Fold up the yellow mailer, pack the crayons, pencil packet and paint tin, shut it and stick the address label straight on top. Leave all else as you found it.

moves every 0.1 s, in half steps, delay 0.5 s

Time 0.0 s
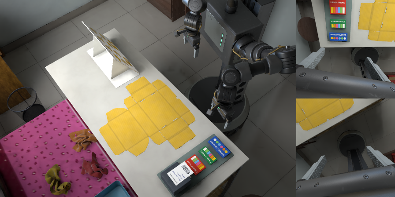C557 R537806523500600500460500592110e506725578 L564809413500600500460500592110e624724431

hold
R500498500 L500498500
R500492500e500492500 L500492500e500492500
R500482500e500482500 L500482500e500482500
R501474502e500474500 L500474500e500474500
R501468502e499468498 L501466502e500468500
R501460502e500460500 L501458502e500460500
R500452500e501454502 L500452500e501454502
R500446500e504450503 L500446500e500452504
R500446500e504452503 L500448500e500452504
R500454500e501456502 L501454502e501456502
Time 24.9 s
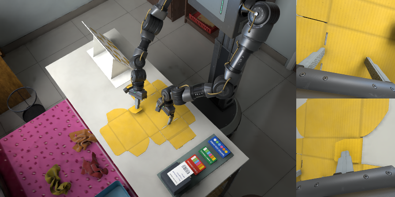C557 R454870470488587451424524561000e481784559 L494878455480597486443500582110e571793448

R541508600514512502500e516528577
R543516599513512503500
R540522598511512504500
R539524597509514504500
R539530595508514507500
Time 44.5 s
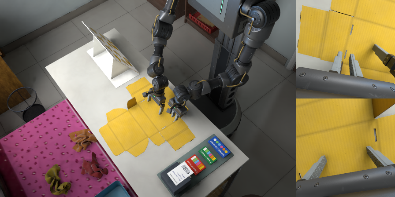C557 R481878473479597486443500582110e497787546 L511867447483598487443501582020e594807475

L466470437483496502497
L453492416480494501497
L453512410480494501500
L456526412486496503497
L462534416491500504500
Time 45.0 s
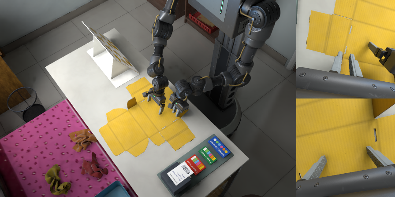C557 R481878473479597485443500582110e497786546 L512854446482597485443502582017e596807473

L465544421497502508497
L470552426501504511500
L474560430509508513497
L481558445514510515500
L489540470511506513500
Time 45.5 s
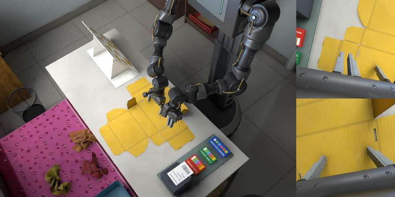C557 R481878473479597486443500582110e497787546 L501857423482594470440513579011e587802458

L496518491505502506500
hold
L498502501
hold
L495516498
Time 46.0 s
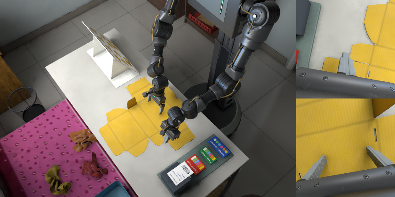C557 R481878473479597486443500582110e497787546 L496870408470593477443502582000e578799456

L491542500500502500500
L488550504
L487534506500502500500
L491516509
L490504512
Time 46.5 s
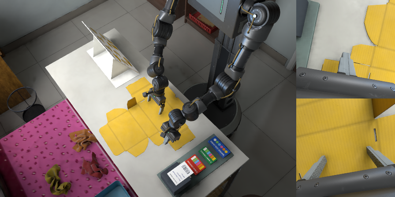C557 R481878473479597486443500582110e497787546 L496871408470593478443501582000e578799456

L492498511
L493486508
L489466514
L483440524
L487452518
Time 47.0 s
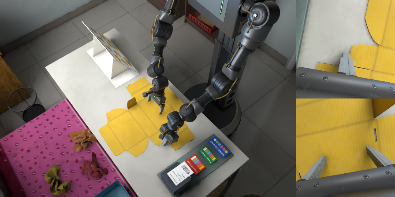C557 R481878473479597486443500582110e497786546 L494878410469593478444501583000e573797456

L502500495
L513542478
L511554481
L502540495
L492520511
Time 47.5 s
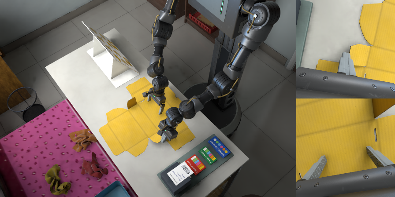C557 R481878473479597486443500582109e497787546 L492868412470593478444501583000e576799458

L487490518
L485466519
L480454528
L472454538
L463464552
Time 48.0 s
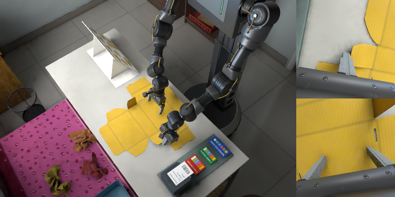C557 R481878473479597486443500582109e497787546 L494877410469593478444501583000e573797456

L456478564
R499516503 L455496567504506504500
L463504547509514509500
L472514534513522513500
L475518530516524514500
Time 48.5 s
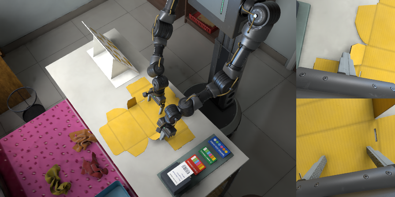C557 R481878473479597486443500582110e497787546 L489866416469593478444501583000e575799460

L474528533517526516500
L471546535520528517500
L476552532516524514500
L485542519
L493514508
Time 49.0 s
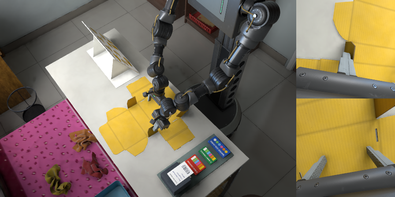C557 R481878473480597486443500582110e497787546 L481867429460591490456490589000e571799465

L496476502
L498446501502500499500
L499422498
L498418492497496495534
L495422485488492486500
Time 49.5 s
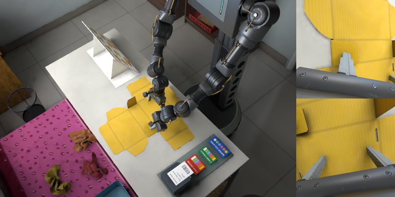C557 R481878473480597486443500582110e497787546 L476876436451587506471478593000e565795462

L494436474485486479500
L498448465487484475500
L502472459494482474500
L506498459498482474500
L509522464500480473500
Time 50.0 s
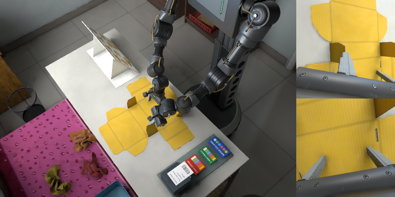C557 R481878473480597486443500582110e497787546 L476857435454589502468482593012e568798466

L511536468500478473500
L509534478501482479500
L505520488
hold
hold
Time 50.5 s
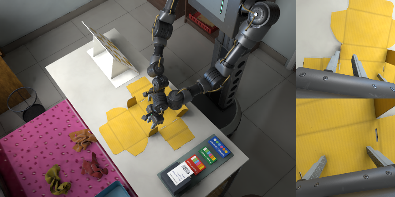C557 R481878473480597486443500582110e497787546 L477852426476597491451496587034e561793459

L486534503500502500497
L476562505500504500500
L479562506
L487542502500502500497
L495522498
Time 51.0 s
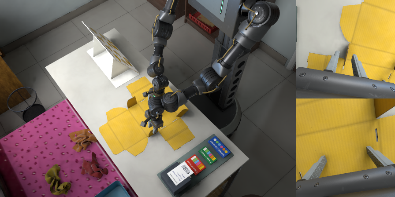C557 R481878473480597486443500582110e497787546 L479856423486598490444500583034e557789456

L496508497500500500497
hold
L497502499500500500497
hold
L499502498500500500497
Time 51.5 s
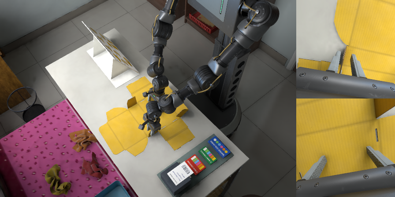C557 R481878473480597486443500582110e497787546 L475867424486599490446501584028e550783455

hold
L497504499500500500497
hold
L497502499500500500497
hold
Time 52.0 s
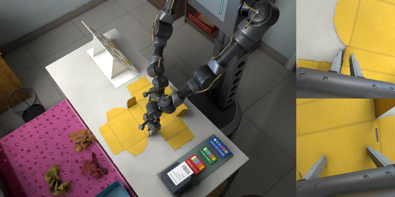C557 R481878473480597486443500582110e497787546 L475867424486598490446501584019e549783455

L499502498500500500497
hold
L499504498500500500497
hold
L498502496500500500497
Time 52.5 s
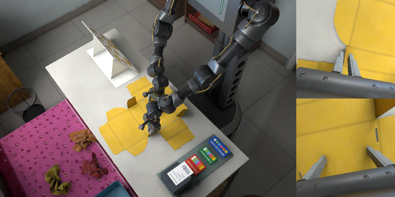C557 R481878473480597486443500582110e497787546 L475867424485598490446501584013e550783455

L502496499492500511500
L509488500485500523500
L515484504480500532500
L517484507478500536500
L517486507477500534507
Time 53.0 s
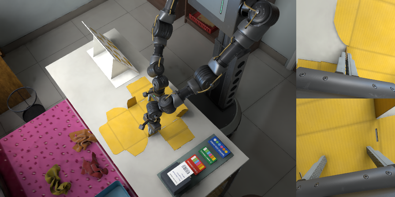C557 R481878473480597486443500582110e497787546 L475867424485598490446501584003e550783455

L516490510478500531500e587532499
L516494510480500532500
L521496514481502530500
L530500521494502510500
L540504527507500487500
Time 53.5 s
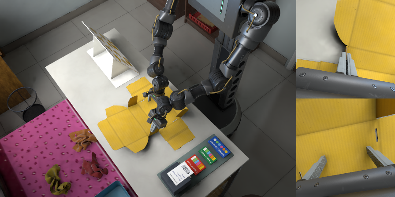C557 R481878473480597486442500581110e497787546 L479864426461588474445501584002e574799460

L544510529516502474507
L547516532519504470500
L547524532518502469500
L545532531518502469500
L538538528518502469500
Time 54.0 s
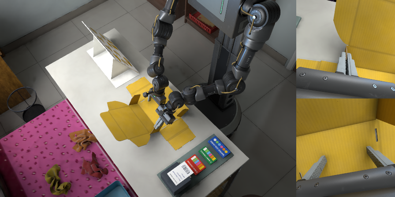C557 R481878473480597486442500581110e497786546 L484862429447577464445500583003e587803460

L531540522516502474500
L524540517511502481500
L517538512
L511530508
hold
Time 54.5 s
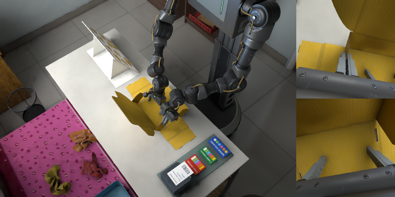C557 R482878473480597486441500581110e497786546 L495865436465591477445500583003e589804464

hold
hold
R497504504 L500508500501502497490
R496490504 L500510500
R497466504 L500514500
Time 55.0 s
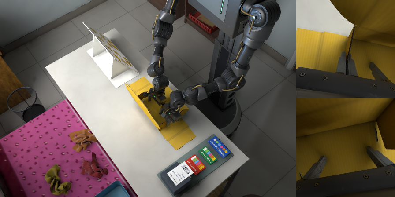C557 R482878473480597485441500581110e497786546 L500871439473595482445500584003e588805467

R496444502499500503460 L501518502
R494446505494498514460 L504522503
R488458508487498529460 L506526504
R489464514484498535460 L506530504
R490462521482498536460 L505530502
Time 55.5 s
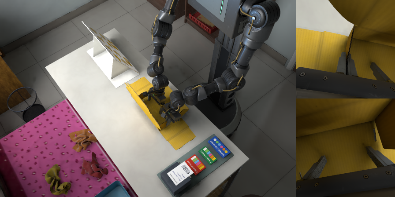C557 R481875473480597486442500581110e496787548 L500872439473595482446500584002e588805467

R493454530479500535461 L503526501
R496448540479502533500
R502446562480504528500
R509452580479506521500
R513482585481504516500
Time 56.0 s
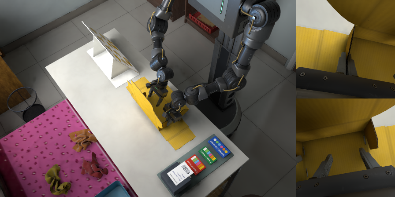C557 R480863476462589477441496581070e490790559 L501873440472594481445500584003e589805467

R513512579482500513500e455424437
R505522555486498512500
R496512524
hold
hold
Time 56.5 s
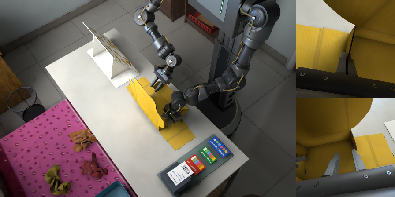C557 R482851494440570462445498583034e469776566 L501874440472594482446500584002e589805467

R497502499
R496508497
R495538494
R492570493500502500500
R487576491
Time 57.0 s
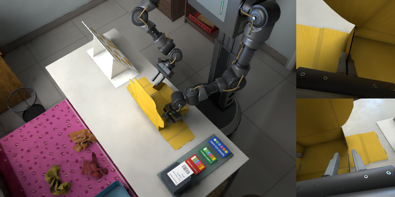C557 R482853501437564457444501583034e466768557 L501874440472594482446500584002e589805467

R484564490
R480542487
R479524484
R473510482504500496500e496498504
R468504480507500492500
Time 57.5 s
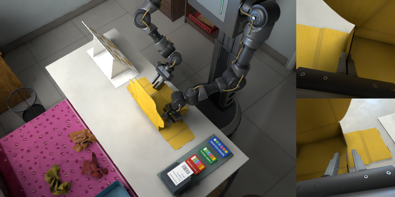C557 R481864501436564457445501583034e472774556 L501874440472594482446500584002e589805467

R462504477507500487500
R458510474509500487500
R454518471509500487500
R457526472509500487492
R462534479507500487500
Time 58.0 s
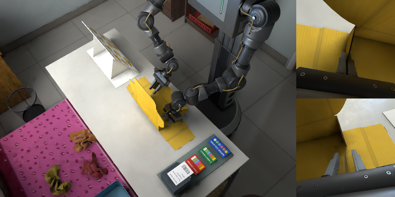C557 R476870497437566458445500583034e474776556 L501874440472594482446500584002e589805467

R471536483506500490466
R484528490504498496500
R490518494
R489522496499500503500
R489528496
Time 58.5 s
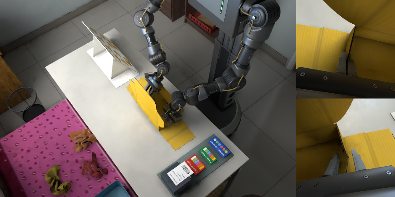C557 R467872491446576464445500584027e472776560 L501874440472594482446500584002e589805467

hold
hold
L498508501
L498502501502500495518
hold
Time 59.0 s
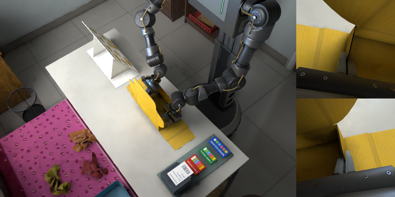C557 R465874489450580466444500583002e473777559 L501874440473595482446500584002e588805467

hold
hold
L496500497
L501484502
L507464505
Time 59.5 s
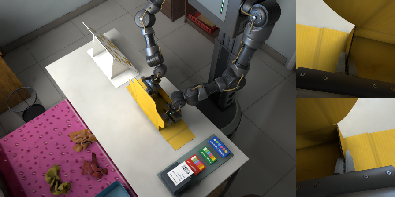C557 R465875489450580466444500583002e473777560 L501874440474595482446501584019e588805467

L510450506
L513444500500500500480
L528450466496500504500
L542462428493500508500
L549484402493498508500
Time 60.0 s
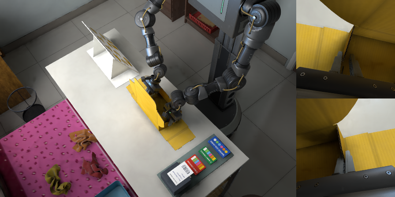C557 R465875489451580466444500583002e473777559 L502870441474595483446501584020e590805468

L547502394496498506500
L542520392497498504500
L537536399497500504500e510496475
L535554404497500504500
L530562418498500505500
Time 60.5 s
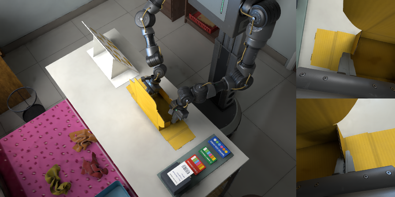C557 R465875489451580466444500583002e473777559 L512858431470593479445502584000e600807469

L518544446
L504520478
hold
hold
hold
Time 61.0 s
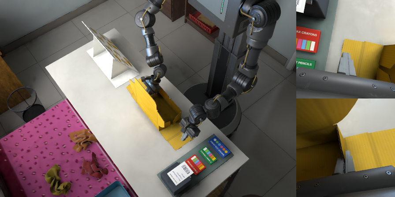C557 R465875489451580466444500583002e473777560 L523868406466591477445501584000e602806463

hold
hold
L494506496
L491506496
hold
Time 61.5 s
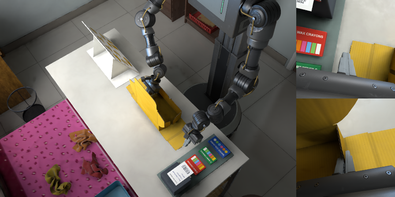C557 R465875489451580466444500583002e473777559 L524870404465591476445501583000e603805462

hold
hold
L499530498500498500500
L499554498
L497552504
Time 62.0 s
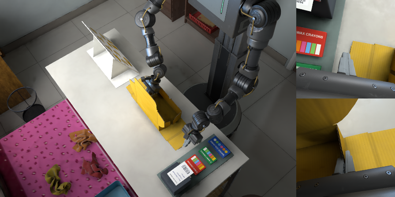C557 R465875489451580466444500583002e473777559 L523870404465591476445501583000e602805461

L492526506
L487510511
L485504514
L487494511
L489482505
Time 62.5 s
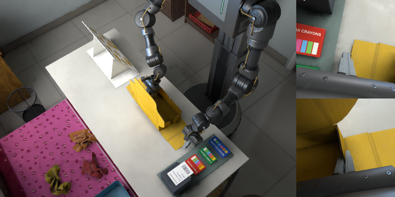C557 R465875489451580466444500583002e473777559 L524877404465591476444501583000e602805460

L486464512
L482452518
L475448530
L470452538
L466460544
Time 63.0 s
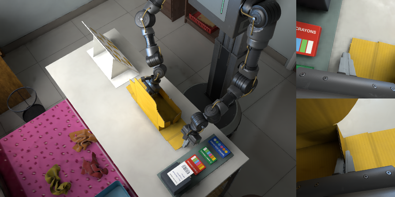C557 R465875489451580466444500583002e473777560 L523876406466591475444501583000e602805462

L464472545
L463484547
L467492541
L496494496
L527498446
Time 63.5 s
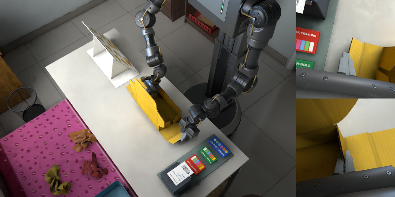C557 R465875489451580467444500583002e473777559 L518863413466590475444502583000e602806466

L538514432
L528534448
L521544461
L516550465
L510568475
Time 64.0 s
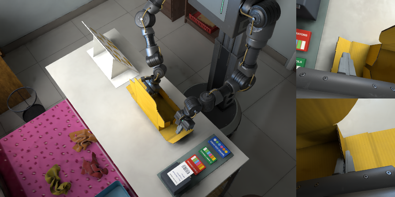C557 R465875489451580467444501583002e473777559 L516859415465591475444501583000e601806467

L503582487
L494560505
L485520519
L475480530
L470460538
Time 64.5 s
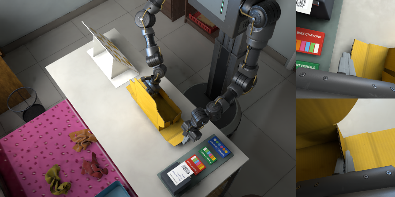C557 R465875489451580467444501583002e473777559 L523870405465591476444501583000e602806463

L466472544
L467496541
L470526538
L472536534500500500512
L479506524
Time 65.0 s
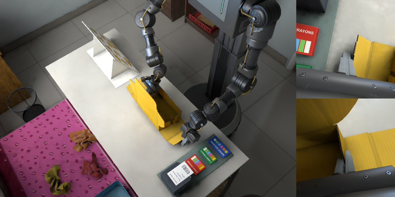C557 R465875489451580467444501583002e473777559 L520873410465590476444501583000e601806465

L485464514500500500528
L484438517
L472436534502500499518
L462444548
L452460564
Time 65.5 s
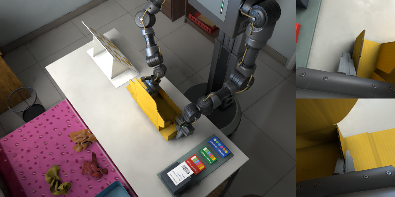C557 R465875489451580467444501583002e473777559 L514875419465590476444501583006e599806467

L445482574
L445498574
L462506548
L479506524
hold
